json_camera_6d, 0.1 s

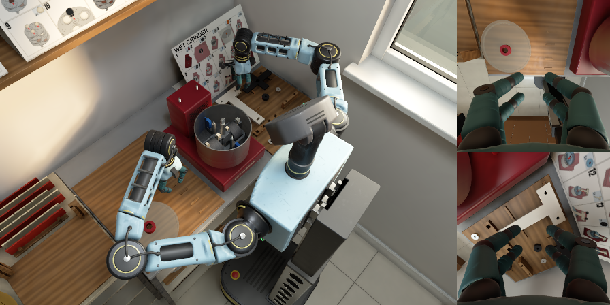R 47 -298 1503, -2 51 86, -27 -83 49, 38, tips 19 -27 132, 19 27 131, -19 27 131, -19 -27 131. L -187 92 1152, -1 52 85, 70 -61 38, 31, tips 19 24 131, 19 -23 131, -19 -23 131, -19 23 131. Base. Camera 1311, 1 -52 -85
{"right": {"position": [0.047, -0.298, 1.503], "rotation": [-0.961, 0.224, -0.161, -0.275, -0.828, 0.488], "gripper": 0.038, "thumb": [0.019, -0.027, 0.132], "index": [0.019, 0.027, 0.131], "middle": [-0.019, 0.027, 0.131], "ring": [-0.019, -0.027, 0.131]}, "left": {"position": [-0.187, 0.092, 1.152], "rotation": [-0.717, -0.598, 0.359, 0.697, -0.609, 0.378], "gripper": 0.031, "thumb": [0.019, 0.024, 0.131], "index": [0.019, -0.023, 0.131], "middle": [-0.019, -0.023, 0.131], "ring": [-0.019, 0.023, 0.131]}, "base": [0.000, 0.000, 0.000]}

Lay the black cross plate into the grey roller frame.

{"right": {"position": [0.074, -0.318, 1.577], "rotation": [-0.857, 0.433, -0.279, -0.514, -0.738, 0.436], "gripper": 0.041, "thumb": [0.019, -0.029, 0.132], "index": [0.019, 0.029, 0.131], "middle": [-0.019, 0.028, 0.131], "ring": [-0.019, -0.028, 0.131]}, "left": {"position": [-0.187, 0.092, 1.152], "rotation": [-0.717, -0.597, 0.360, 0.697, -0.608, 0.379], "gripper": 0.031, "thumb": [0.019, 0.024, 0.131], "index": [0.019, -0.024, 0.131], "middle": [-0.019, -0.024, 0.131], "ring": [-0.019, 0.023, 0.131]}, "base": [0.000, 0.000, 0.000]}
